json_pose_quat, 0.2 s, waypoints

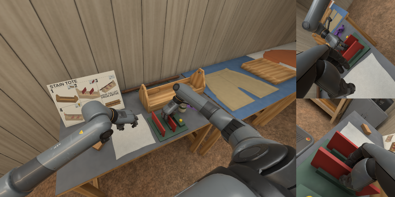R 507 -365 61, -2 -1 -100, -1 100 -1, 3, tips 16 37 123, 24 56 124, 6 56 124, -13 41 63. L 471 -83 204, 24 0 -97, -1 100 0, 36, tips 17 -20 124, 26 -73 125, 6 -73 125, -13 -40 67. Base. Head -25 44. Camera 124 -34 721, 65 -30 -69, -42 -91 0
{"right": {"position": [0.507, -0.365, 0.061], "rotation": [0.008, 0.007, -1.000, 0.005], "gripper": 0.003, "thumb": [0.016, 0.037, 0.123], "index": [0.024, 0.056, 0.124], "middle": [0.006, 0.056, 0.124], "ring": [-0.013, 0.041, 0.063]}, "left": {"position": [0.471, -0.083, 0.204], "rotation": [0.120, -0.005, 0.993, 0.000], "gripper": 0.036, "thumb": [0.017, -0.020, 0.124], "index": [0.026, -0.073, 0.125], "middle": [0.006, -0.073, 0.125], "ring": [-0.013, -0.040, 0.067]}, "base": [0.000, 0.000, 0.000], "head": [-0.437, 0.768]}

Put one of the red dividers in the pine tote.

{"right": {"position": [0.506, -0.366, 0.058], "rotation": [0.013, 0.007, -1.000, 0.005], "gripper": 0.000, "thumb": [0.023, 0.073, 0.104], "index": [0.023, 0.039, 0.116], "middle": [0.006, 0.038, 0.114], "ring": [-0.013, 0.041, 0.060]}, "left": {"position": [0.471, -0.084, 0.204]}}
